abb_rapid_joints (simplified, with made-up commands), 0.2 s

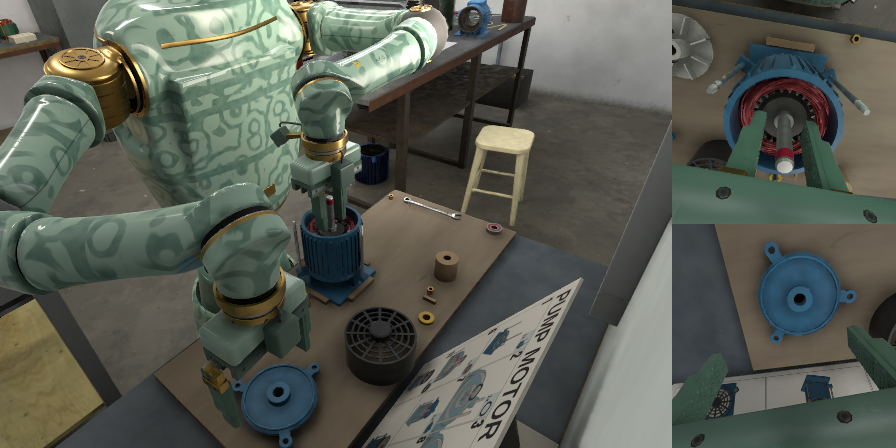R joints 81 52 -68 91 120 -121 73, 532 -327 124, -1 -1 -100, -8 100 -1, 110. L joints 104 2 -95 96 125 -103 121, 404 -63 149, 0 1 -100, 8 100 1, 33. Torso joints 284. Base. Camera 802 -494 553, -54 60 -58, 77 64 -5
T_ROB_R: MoveAbsJ [80.6,52.1,-67.9,91.3,119.7,-120.8,73.0], v10, fine, tool0;
T_ROB_R: g_MoveTo 110.0;
T_ROB_L: MoveAbsJ [103.5,2.1,-94.8,96.1,125.4,-103.0,121.1], v10, fine, tool0;
T_ROB_L: g_MoveTo 32.7;
Set_torso [283.7];
Set_base [0.0,0.0,0.0];

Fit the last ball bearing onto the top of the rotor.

T_ROB_L: MoveAbsJ [106.9,2.3,-93.7,96.2,129.4,-104.2,121.4], v150, fine, tool0;
T_ROB_L: g_MoveTo 40.2;
Set_base [0.1,-0.1,0.0];
